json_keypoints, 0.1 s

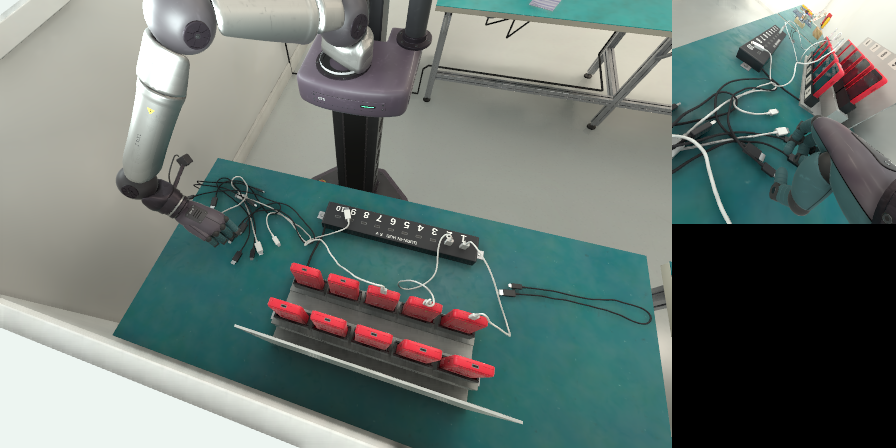R 500 -200 38, -1 9 -100, 11 99 9, 10, tips 18 30 107, 18 65 108, 6 44 74, -10 40 66, -21 39 60. Base. Camera 736 211 754, -42 -18 -89, -29 96 -6
{"arm": {"points": [501.2, -210.9, 157.6, 497.9, -214.7, 36.7, 501.2, -185.3, 39.4], "thumb": [17.7, 29.6, 106.6], "index": [18.0, 64.9, 108.1], "middle": [6.1, 43.8, 74.0], "ring": [-10.0, 40.1, 66.5], "little": [-21.0, 39.3, 59.6]}, "base": [0.0, 0.0, 0.000]}

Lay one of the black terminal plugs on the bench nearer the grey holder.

{"arm": {"points": [501.1, -210.2, 150.7, 497.6, -214.0, 29.9, 501.4, -184.4, 32.6], "thumb": [17.7, 29.5, 106.8], "index": [18.0, 64.8, 108.1], "middle": [6.0, 43.8, 74.1], "ring": [-10.1, 39.5, 65.9], "little": [-21.3, 39.2, 59.2]}}
